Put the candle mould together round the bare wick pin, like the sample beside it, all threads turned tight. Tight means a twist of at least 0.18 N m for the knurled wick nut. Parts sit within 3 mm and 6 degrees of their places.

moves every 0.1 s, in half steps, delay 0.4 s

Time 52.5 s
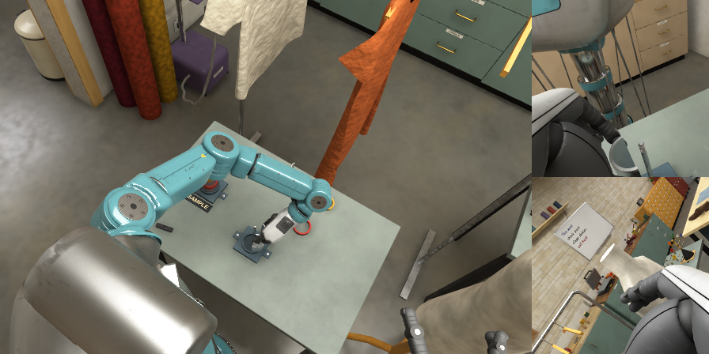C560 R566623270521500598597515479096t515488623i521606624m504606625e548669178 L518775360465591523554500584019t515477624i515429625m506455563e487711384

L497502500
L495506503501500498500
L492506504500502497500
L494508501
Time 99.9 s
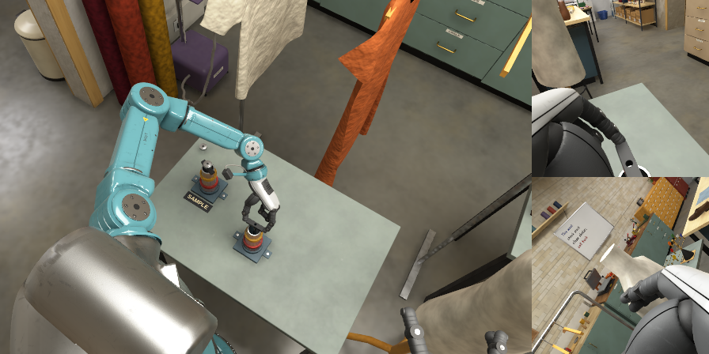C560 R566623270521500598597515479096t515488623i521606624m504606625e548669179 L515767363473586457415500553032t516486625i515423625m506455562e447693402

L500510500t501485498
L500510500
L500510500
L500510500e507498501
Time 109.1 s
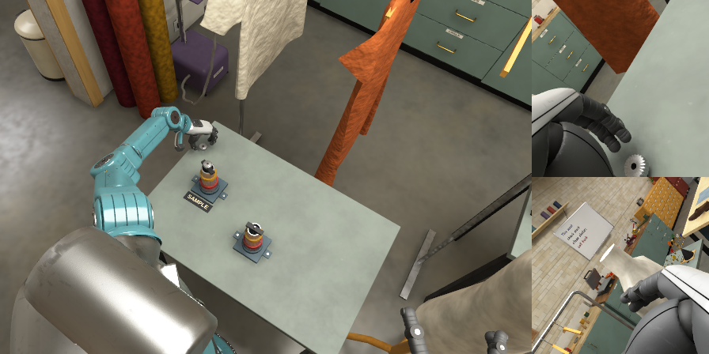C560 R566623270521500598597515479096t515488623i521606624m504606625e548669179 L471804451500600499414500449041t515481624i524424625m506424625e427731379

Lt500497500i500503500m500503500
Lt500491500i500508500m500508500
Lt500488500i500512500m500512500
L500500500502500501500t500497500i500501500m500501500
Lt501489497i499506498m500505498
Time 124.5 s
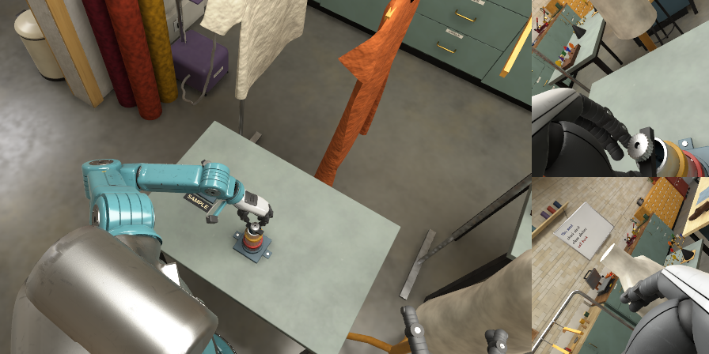C560 R566623271521500598597515479096t515488623i521606624m504606625e548669179 L513770363501600501400501505026t515471624i524428627m506433625e417731373

L510502549
hold
hold
hold
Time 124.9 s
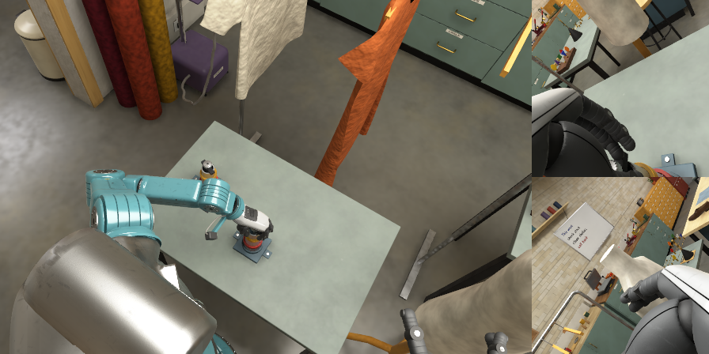C560 R566623270521500598597515479096t515488623i521606624m504606625e548669179 L514770360500600500400500506022t515472624i524435626m506433626e420733373

hold
hold
Li500506500m500505500
hold
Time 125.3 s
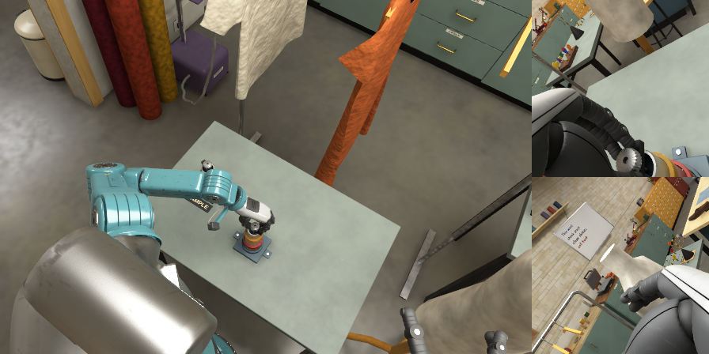C560 R566623270521500598597515479096t515488623i521606624m504606625e548669179 L515770362500600500400500506022t515472625i524435626m506435625e420732374

Li500504500m500506500
Lt501487496i498506497m500505497
Lt503474491i497511495m499509494
Lt504465485i497516493m499514492
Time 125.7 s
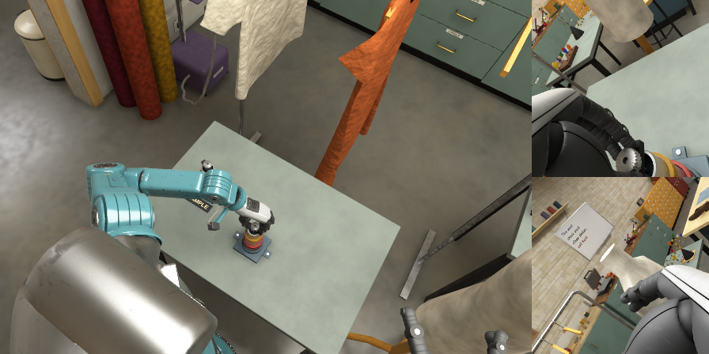C560 R566623270521500598597515479096t515488623i521606624m504606625e548669179 L515770362500600500400500506020t515472625i525437626m506437626e420732374

L500500500500512500500t504467486
L500500500500530500500
L500500500500544500500t503469487i497517494
L500500500500550500500e516460544
L501500498500552500500
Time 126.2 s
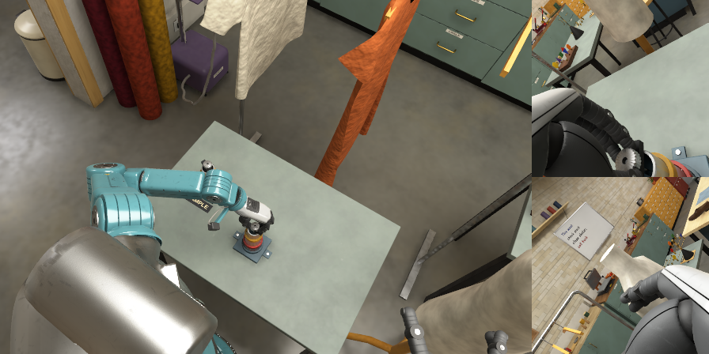C560 R566623270521500598597515479096t515488623i521606624m504606625e548669179 L515770362500600500400500507016t515469624i524438625m506438625e420731375

L501500498500550500500
L500500497500550500500
L500500497500552500500t497469487m500511495
L500500497500540500500
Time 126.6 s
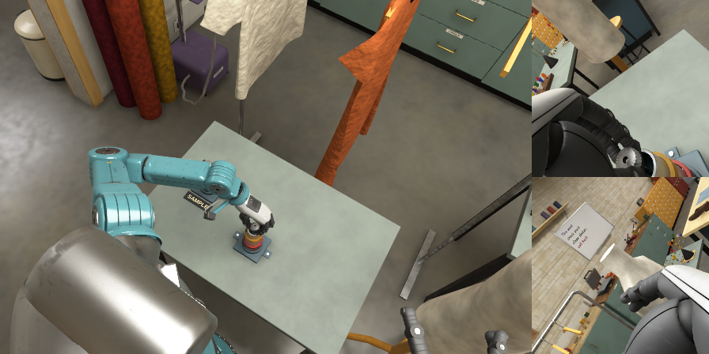C560 R566623271521500598597515479096t515488623i521606624m504606625e548669179 L515770362500600500408500538016t519469624i524437626m506439624e423723384

L500500497500520500500t493469487i496518493
hold
Lt492469487i497516494m500512494
hold
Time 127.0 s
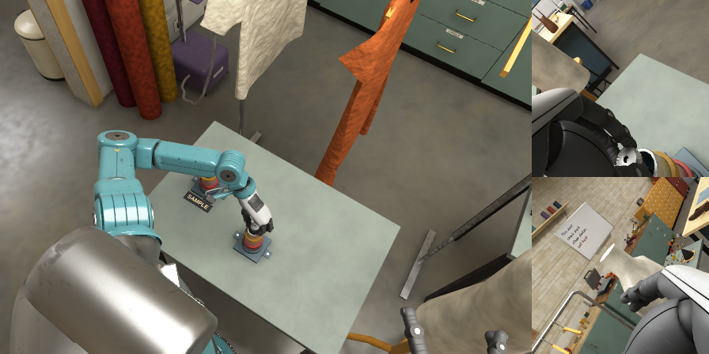C560 R566623271521500598597515479096t515488623i521606624m504606625e548669179 L515770362500600500427500569015t523469624i525438626m505440624e429718389

L502500501500510500500
L502500501500528500500t492469487i497515494m500513494
L503500503500540500500
L503500503500544500500
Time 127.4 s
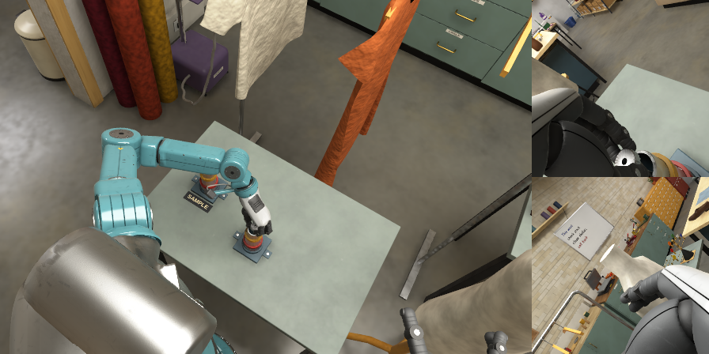C560 R566623270521500598597515479096t515488623i521606624m504606625e548669179 L515770362500600500431500572015t521469624i524439625m506439625e430718389

L503500503500544500500t491470486
L504500501500544500500
L504500501500536500500
Lt489470486i498515494
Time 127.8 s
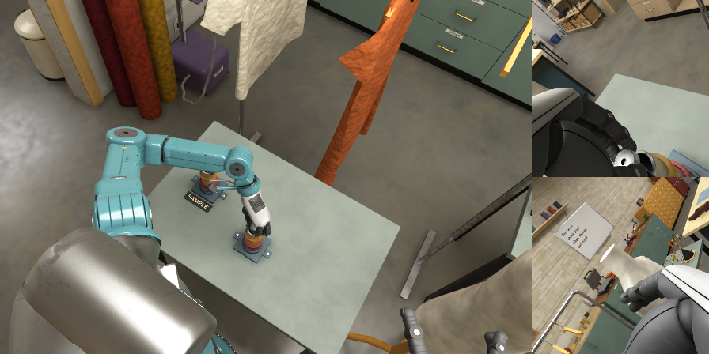C560 R566623270521500598597515479096t515488623i521606624m504606625e548669179 L514770362500600500447500585015t520469624i523439625m505438625e435719391

L503500500500506500500
hold
hold
Lt496484495i499508498m500507498
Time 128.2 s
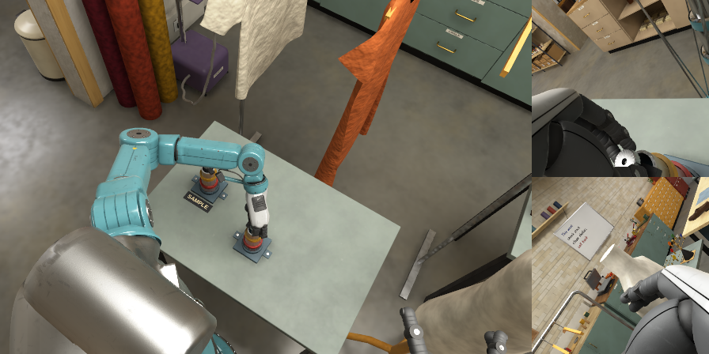C560 R566623270521500598597515479096t515488623i521606624m504606625e548669179 L515770362500600500471500596016t517469624i523438625m505439625e441720391

Lt501500500i499500500m500501500
Lt500501500i500499500m500499500
Lt500501500i500498500m500498500
L500500500t499501500i500498500m500497500
Lt499501500i500497500m500497500
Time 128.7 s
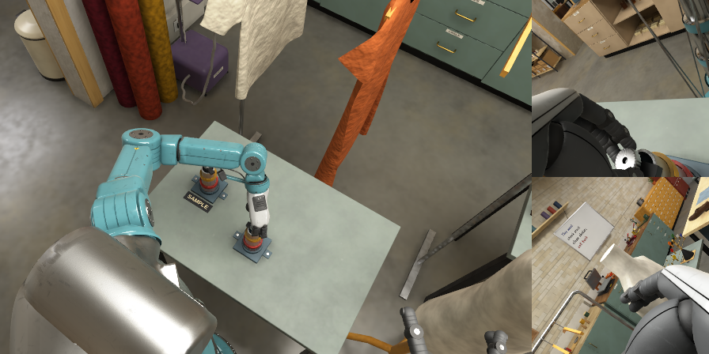C560 R566623270521500598597515479096t515488623i521606624m504606625e548669179 L515770362500600500472500596018t516471624i524437626m505438625e441720391

Lt498506500i500493500m500492500
Lt498507499m501493500
Lt499505500
Lt500501500
Lt500499500
